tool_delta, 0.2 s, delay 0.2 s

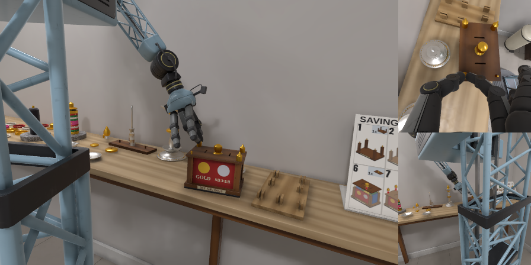R 7 216 842, 47 86 -22, -30 -7 -95, 0, tips 0 -10 175, 30 117 163, 0 12 178, -30 117 163. Base. Camera 363, 1 23 97, 100 -6 0

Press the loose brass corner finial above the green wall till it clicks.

R509503489500499500503t500499499i500499501m500502500r500500501 B500500500
